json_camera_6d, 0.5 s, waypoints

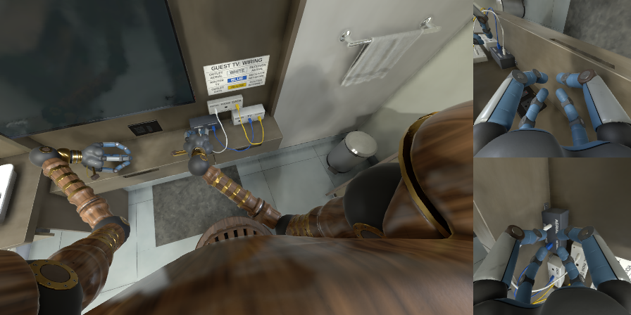R -197 -107 911, -19 -49 85, 62 -73 -28, 37, tips 0 -29 179, 28 -1 179, 0 28 179, -29 1 179. L -560 0 899, 62 1 79, -9 99 6, 31, tips 0 26 179, 25 0 179, 0 -25 179, -26 0 179. Base. Camera 870, 0 -45 -89
{"right": {"position": [-0.197, -0.107, 0.911], "rotation": [-0.759, -0.479, -0.441, 0.623, -0.731, -0.278], "gripper": 0.037, "thumb": [0.000, -0.029, 0.179], "index": [0.028, -0.001, 0.179], "middle": [0.000, 0.028, 0.179], "ring": [-0.029, 0.001, 0.179]}, "left": {"position": [-0.560, 0.000, 0.899], "rotation": [0.781, 0.105, -0.616, -0.089, 0.994, 0.057], "gripper": 0.031, "thumb": [0.000, 0.026, 0.179], "index": [0.025, 0.000, 0.179], "middle": [0.000, -0.025, 0.179], "ring": [-0.026, 0.000, 0.179]}, "base": [0.000, 0.000, 0.000]}

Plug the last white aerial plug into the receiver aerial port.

{"right": {"position": [-0.195, -0.071, 0.878], "rotation": [-0.760, -0.481, -0.438, 0.624, -0.728, -0.283], "gripper": 0.038, "thumb": [0.000, -0.030, 0.178], "index": [0.028, 0.000, 0.179], "middle": [0.000, 0.029, 0.179], "ring": [-0.028, 0.001, 0.179]}, "left": {"position": [-0.560, 0.000, 0.899], "rotation": [0.782, 0.105, -0.615, -0.089, 0.994, 0.057], "gripper": 0.032, "thumb": [0.000, 0.026, 0.179], "index": [0.026, 0.000, 0.179], "middle": [0.000, -0.026, 0.179], "ring": [-0.026, 0.000, 0.179]}, "base": [0.000, 0.000, 0.000]}
